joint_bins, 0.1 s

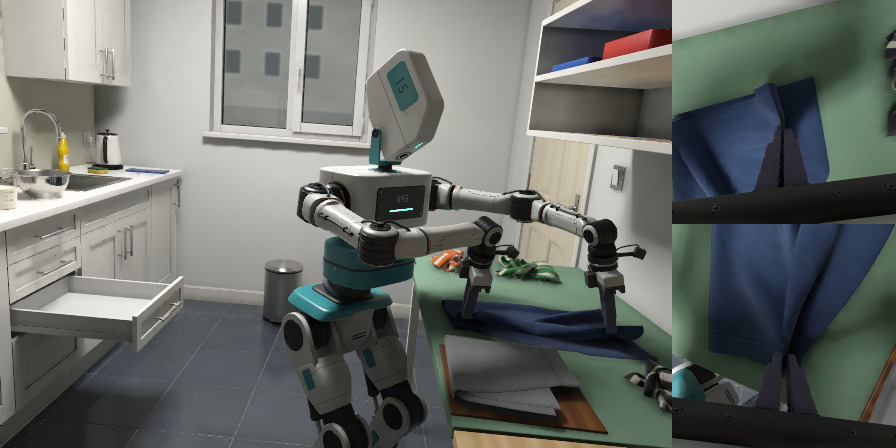R joints 83 15 -84 92 -80 85 -152, 377 42 849, -25 22 -94, 71 -62 -33, 8. L joints 91 22 -94 50 78 -85 71, 663 268 857, 17 22 -96, 67 -74 -5, 2. Torso joints 285. Base. Camera 1149 -1155 1353, -73 66 -20, 66 75 7

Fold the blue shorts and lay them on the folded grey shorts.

128 128 128 128 128 128 128 8 127 127 128 126 128 129 127 1 128 128 128 128
